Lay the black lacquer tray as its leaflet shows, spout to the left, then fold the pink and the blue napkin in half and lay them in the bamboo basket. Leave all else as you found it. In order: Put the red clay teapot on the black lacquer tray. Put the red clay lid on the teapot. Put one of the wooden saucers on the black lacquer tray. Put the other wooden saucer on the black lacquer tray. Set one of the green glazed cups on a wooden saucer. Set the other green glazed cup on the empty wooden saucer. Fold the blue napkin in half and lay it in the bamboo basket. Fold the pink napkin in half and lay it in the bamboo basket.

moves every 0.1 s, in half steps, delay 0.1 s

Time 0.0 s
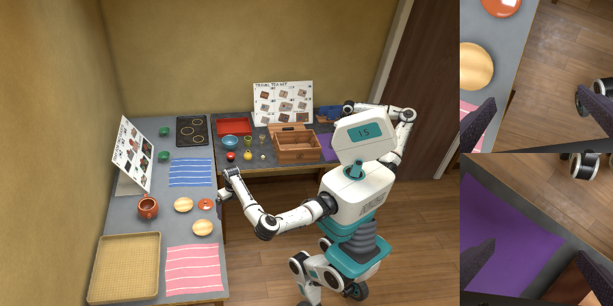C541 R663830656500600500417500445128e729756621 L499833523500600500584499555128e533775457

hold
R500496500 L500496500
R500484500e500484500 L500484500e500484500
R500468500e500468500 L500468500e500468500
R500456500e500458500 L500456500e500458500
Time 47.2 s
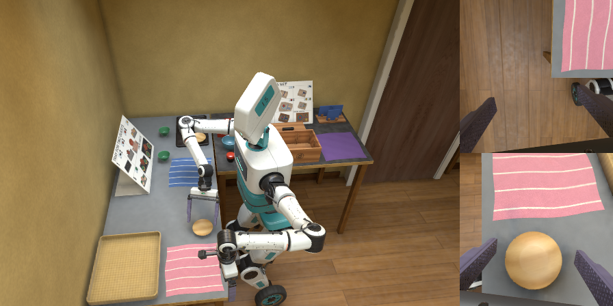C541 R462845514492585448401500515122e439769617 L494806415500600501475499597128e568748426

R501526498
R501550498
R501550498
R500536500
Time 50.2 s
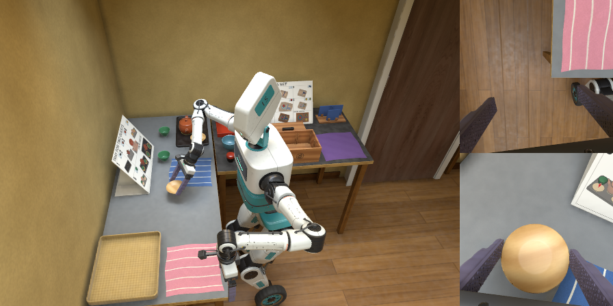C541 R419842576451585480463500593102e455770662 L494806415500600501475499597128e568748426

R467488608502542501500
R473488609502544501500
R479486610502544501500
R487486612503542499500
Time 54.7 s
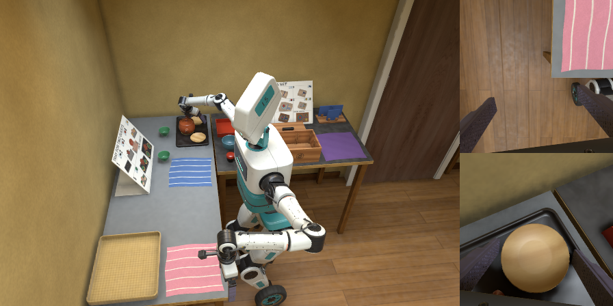C541 R438853750526585546587500451114e484774684 L494806415500600501475499597128e568748426

R492434493500492500486
R471414479497476501500
R445414462495456502500
R422434447492436502500
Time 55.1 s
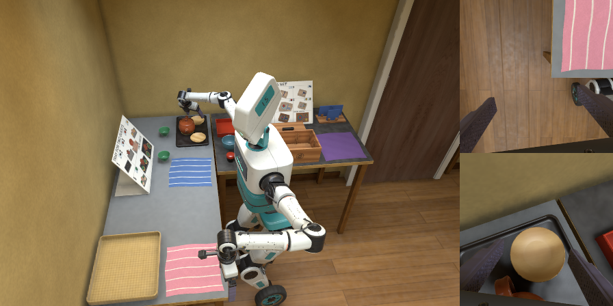C541 R434839747519586548593500463100e489772687 L494806415500600501475499597128e568748426

R408456435493424501500
R401470431491420500500
R398476429489418499500
R396486428490418497500
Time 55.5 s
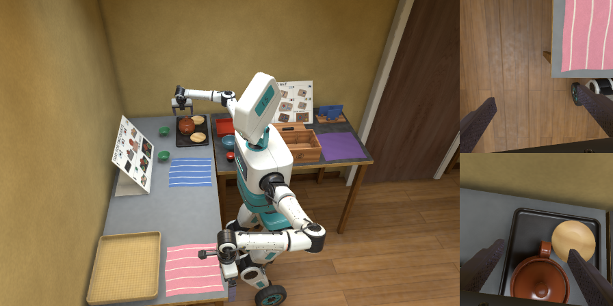C541 R414830734492589545598499519100e494771688 L494806415500600501475499597128e568748426

R396496428490422497500
R401516431491430495500e450488479 Le502500501
R409534437493440496500
R431540455497460498500
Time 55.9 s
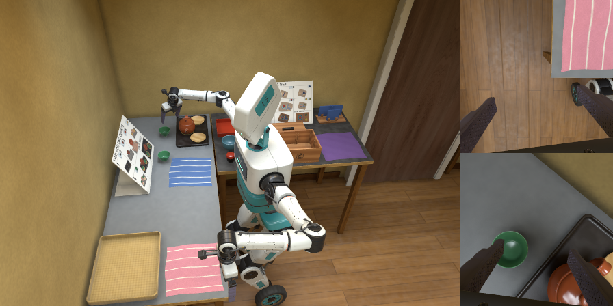C541 R392831718474592529573499568100e485770685 L494806415500600501475499597128e568748426

R459546470498478499500
R482530487
R495510497500498500500
hold
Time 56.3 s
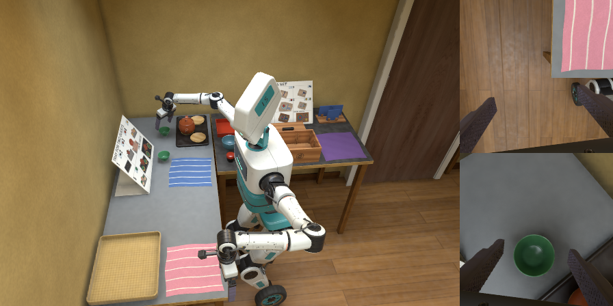C541 R384838713471593524562500578100e477770681 L494806415500600501475499597128e568748426

hold
R500532500
R498564499499500502500
R497566501
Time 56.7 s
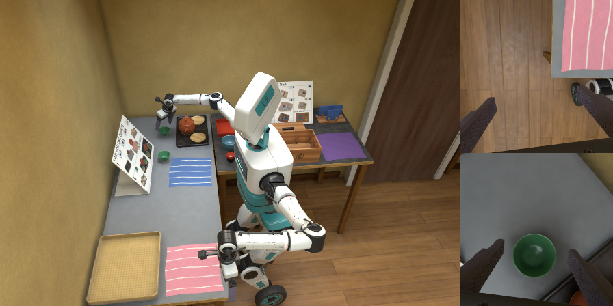C541 R384843713471593524562500578100e476770681 L494806415500600501475499597128e568748426

R499550502
R500526500
hold
hold
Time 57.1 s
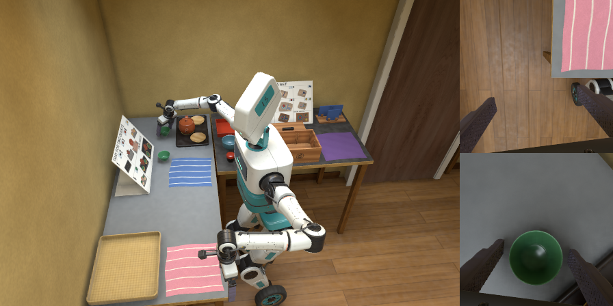C541 R383852713470593523562500578100e475773680 L494806415500600501475499597128e568748426

R502500501500500500462
hold
R500500500
hold
hold
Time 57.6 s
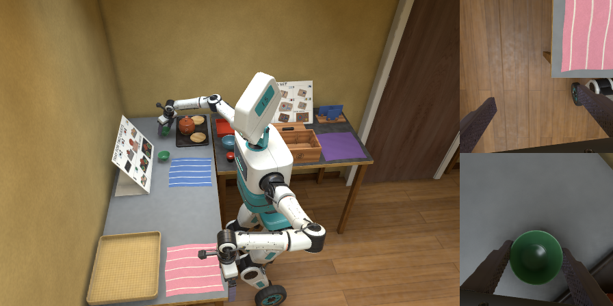C541 R384852713470593523562500578074e475773680 L494806415500600501475499597128e568748426

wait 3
R503466502500502500500
R509432505500506500500
R529412518500518500500
R549410535500530500500
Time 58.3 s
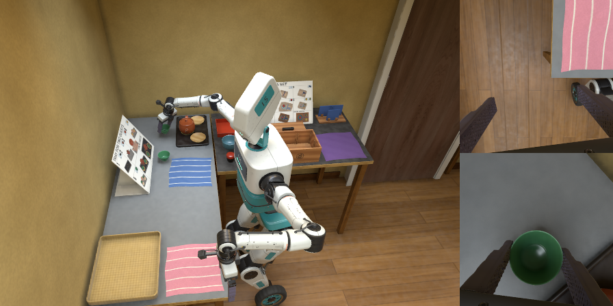C541 R384845713471593524564500577074e477771681 L494806415500600501475499597128e568748426

R568424550500542500500
R582440558498550499500
R588448563499554497500
R590452564501556498500
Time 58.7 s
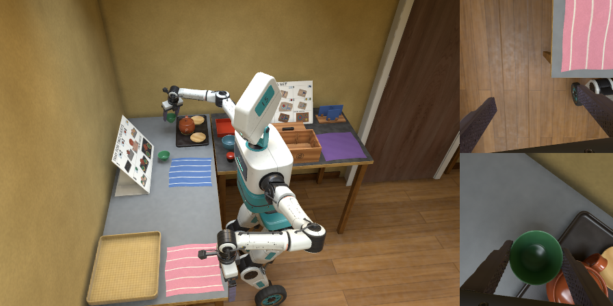C541 R398828723478593531583501556074e486770686 L494806415500600501475499597128e568748426

R592460565501558498500
R595474567500556500500
R595504567500554500500
R588532563501548498500
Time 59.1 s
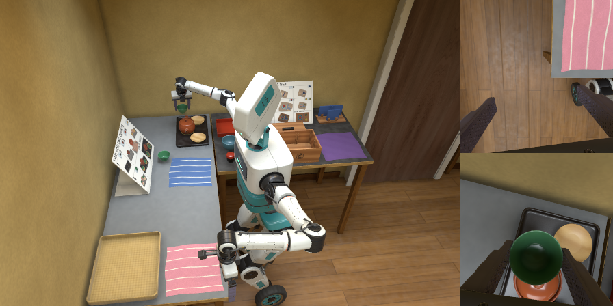C541 R418819737493593537599501517074e493770688 L494806415500600501475499597128e568748426

R574564553501536498500
R555584540500524500500e524516507 Le498500499
R538582526500514500500
R520564514500506500500
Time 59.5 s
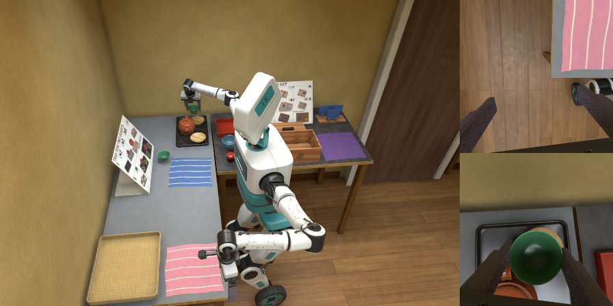C541 R436834749504593537599500487074e500773690 L494806415500600501475499597128e568748426

R512534507
R503510502
hold
hold
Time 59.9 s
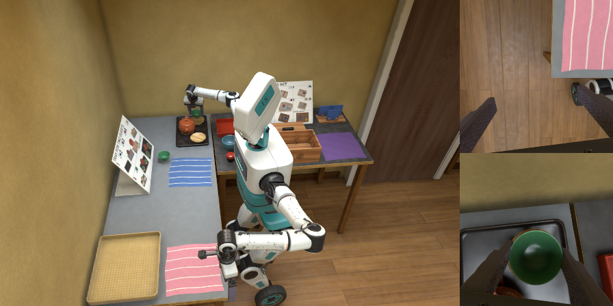C541 R438841751505593537599500485074e500774690 L494806415500600501475499597128e568748426

R498518499
R498536499498502499500
R499538502
R500528500499500502514
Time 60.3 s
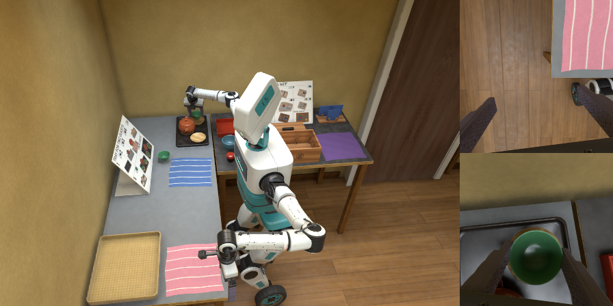C541 R438845750506593537599500485074e499773690 L494806415500600501475499597128e568748426

R501516498
hold
hold
R499500502
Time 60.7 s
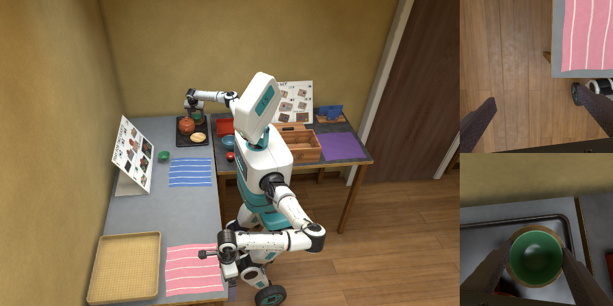C541 R438849750505593537599500485086e499773690 L494806415500600501475499597128e568748426

hold
hold
hold
R499466497
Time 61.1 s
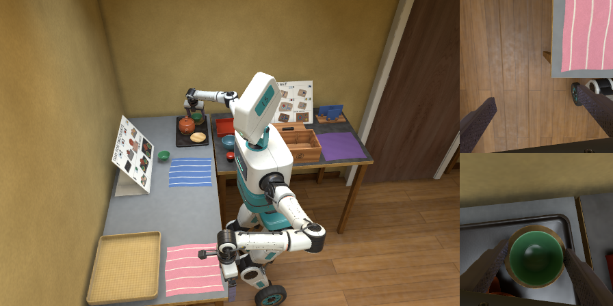C541 R438849751505593536599500485088e499773690 L494806415500600501475499597128e568748426

R496432491500498500512
R487414470498496499500
R478418442494492499500
R465448411491488500500
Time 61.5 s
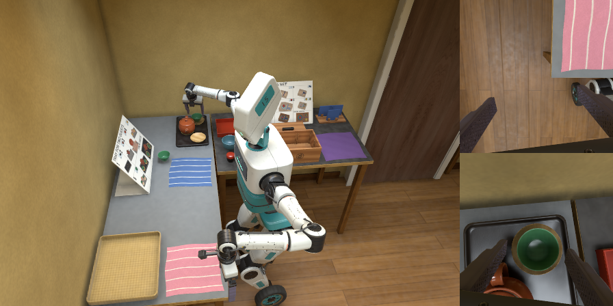C541 R435834746504593535599501487099e501773690 L494806415500600501475499597128e568748426

R457484393488484500500
R451506383487482499500
R452512381487482499500
R453514380487484499500
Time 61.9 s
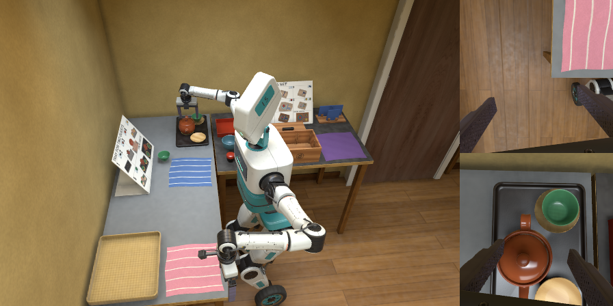C541 R426831723500596528600500499100e500773690 L494806415500600501475499597128e568748426

R453514380485484498500
R452516381486482497500
R452516381486482497500
R452514381485482498500
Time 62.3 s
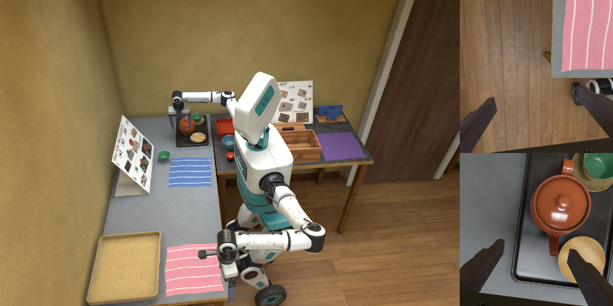C541 R415834697498598519599499512100e493771688 L494806415500600501475499597128e568748426

R452512381487482499500e447484477 Le502500501
R453514384488484498500
R452510386488484498500
R455514385487482495500
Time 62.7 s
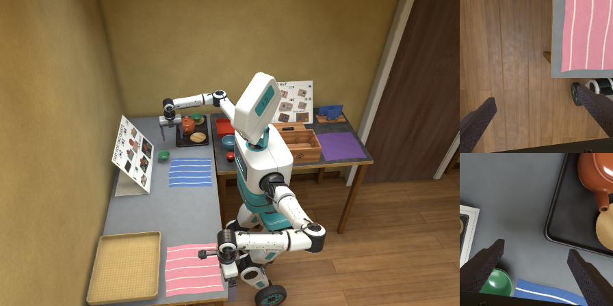C541 R405837672498600510597499525100e481768683 L494806415500600501475499597128e568748426

R454512389488484498500
R464510409489488499500
R473508434492490498500
R486504464
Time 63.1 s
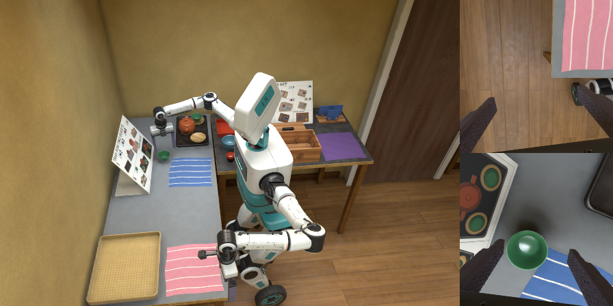C541 R396839650500600502594499535100e468766674 L494806415500600501475499597128e568748426

hold
hold
hold
hold
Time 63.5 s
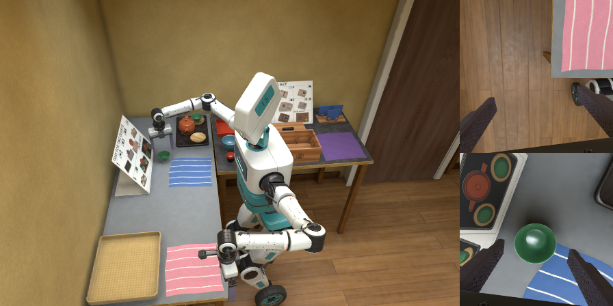C541 R395840648501600501593499536100e465766672 L494806415500600501475499597128e568748426

hold
R497530501499500502500
R496558503
R498562503
R499546502
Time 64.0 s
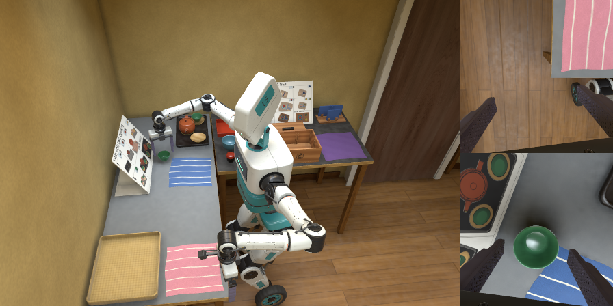C541 R394846648500600500593500536100e465768672 L494806415500600501475499597128e568748426

R500524500
R500508500
hold
R500500500500500500462
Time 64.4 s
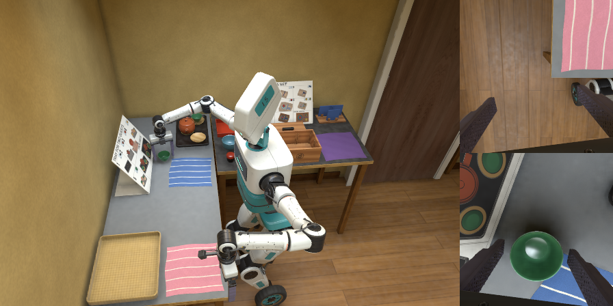C541 R394852648500600500593500536100e464770671 L494806415500600501475499597128e568748426

hold
hold
hold
hold
hold
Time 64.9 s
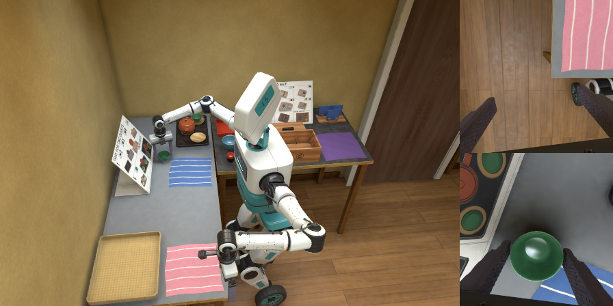C541 R394852648500600500593500536075e464770671 L494806415500600501475499597128e568748426

hold
hold
R514482515
R531464531
R551460552
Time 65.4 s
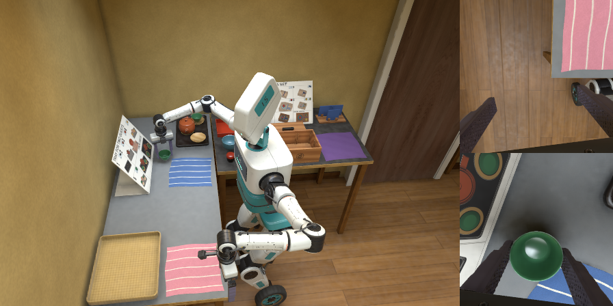C541 R397848651499600500593500536074e468769675 L494806415500600501475499597128e568748426

R567468568498500499500
R574474576
R575480579
R575484579
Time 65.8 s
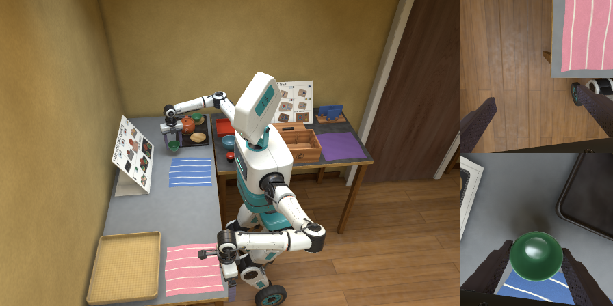C541 R410843665499600499593501537074e481770683 L494806415500600501475499597128e568748426

R577490580
R578494578
R575498574e578522516
R560498561e560524508
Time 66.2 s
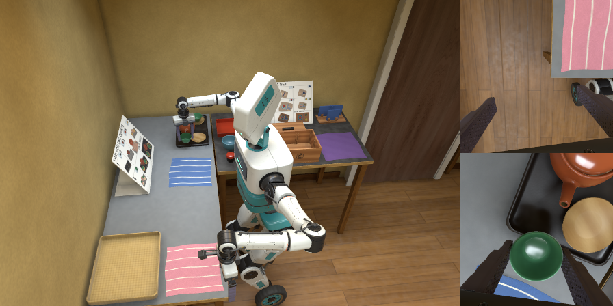C541 R427841682499600499593501537074e500773690 L494806415500600501475499597128e568748426

R543500545
R521500523
hold
R500500500
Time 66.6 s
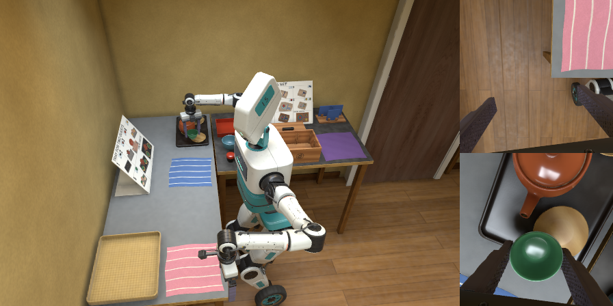C541 R435841690500600499593501537074e510776691 L494806415500600501475499597128e568748426

R500500500
R503500504
R515502518
R529508535
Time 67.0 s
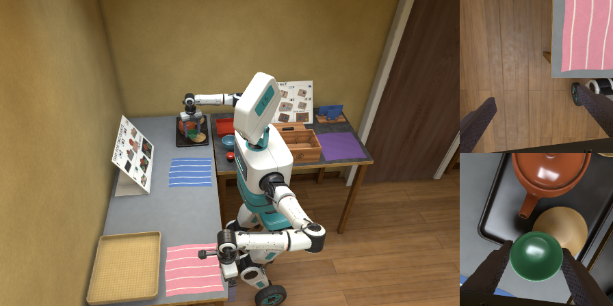C541 R437841691500600500593500537074e512776691 L494806415500600501475499597128e568748426

R536520543
R530528540
R519532524503500499500
R507530508502500501514
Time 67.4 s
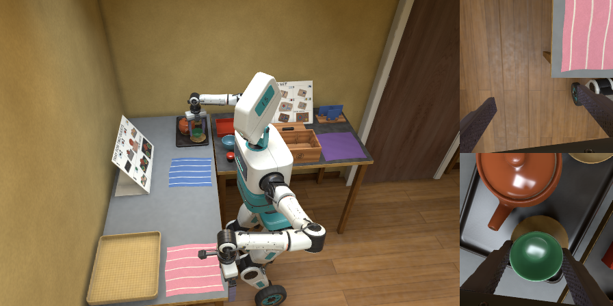C541 R443846699500600499593500536074e517777691 L494806415500600501475499597128e568748426

R500518500
hold
R500500500
hold
